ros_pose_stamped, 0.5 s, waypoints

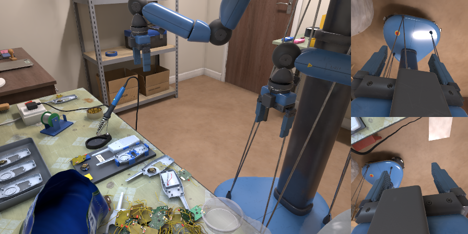R 460 -441 234, 0 0 -100, 0 -100 0, 94. L 217 50 134, 0 0 -100, 0 -100 0, 94. Base. Camera 813 518 552, -41 -77 -49, -88 47 0
right_pose: {position: {x: 0.4601, y: -0.4406, z: 0.2342}, orientation: {x: 1.000, y: 0.000, z: 0.000, w: 0.001}}
right_gripper: {position: 0.0940}
left_pose: {position: {x: 0.2166, y: 0.0503, z: 0.1342}, orientation: {x: 1.000, y: 0.000, z: 0.001, w: 0.001}}
left_gripper: {position: 0.0940}
base: {forward: 0.0000, left: 0.0000, turn_left: 0.000}

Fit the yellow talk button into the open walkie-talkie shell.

right_pose: {position: {x: 0.4604, y: -0.4414, z: 0.2336}, orientation: {x: 1.000, y: 0.000, z: 0.000, w: 0.000}}
left_pose: {position: {x: 0.2168, y: 0.0495, z: 0.1342}, orientation: {x: 1.000, y: 0.000, z: 0.000, w: 0.000}}
base: {forward: 0.0722, left: -0.1214, turn_left: -0.121}
